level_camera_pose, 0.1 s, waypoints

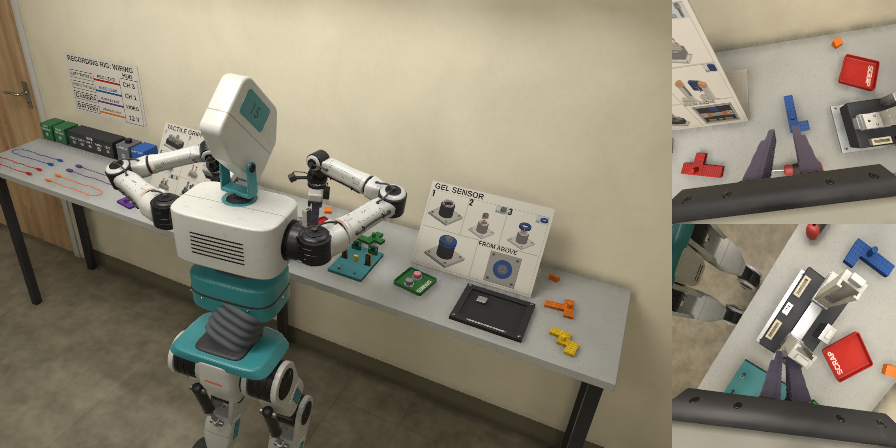R -55 1056 1748, -5 100 3, 5 -3 100, 8. L -356 1030 1900, 21 90 38, 88 -1 -48, 30. Base. Camera 1178, 1 51 86, 100 -2 0
R486764687495600503505497600008 L411758725521590538588499452030 B500500500

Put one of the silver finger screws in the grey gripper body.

R487764687495600502568501573000 L411757725522589539588500452030
